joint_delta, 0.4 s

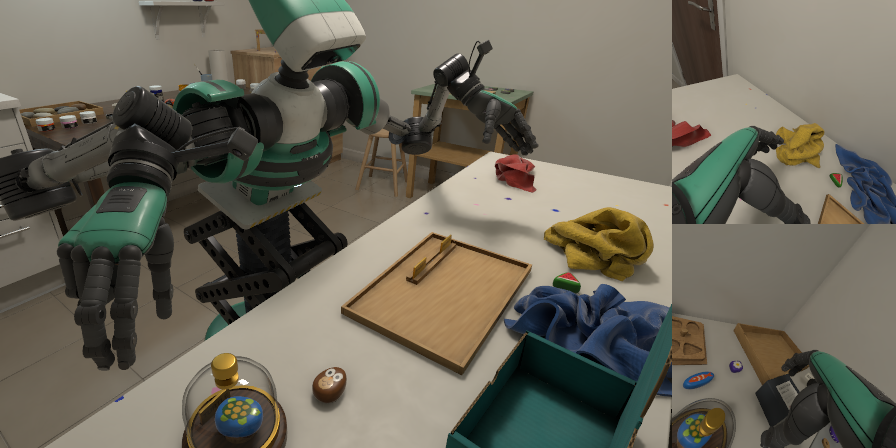R joints 132 108 -90 124 48 -86 59, 452 -559 202, 21 -22 -95, 60 -74 31, 86, tips 14 -4 124, 24 97 125, 7 98 125, -10 40 66, -22 40 59. L joints 39 57 7 139 51 -95 109, 521 256 207, 52 -57 -64, -62 -76 18, 96, tips 15 12 123, 21 -106 124, 4 -106 125, -13 -107 122, -28 -104 102. Torso joints 113. Base. Camera 781 -679 469, -55 69 -46, 78 63 0

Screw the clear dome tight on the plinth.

R496559506512500569432499t500500500i501501500m500500500r500500500l500500500 L500500499500500500500500 B500500500
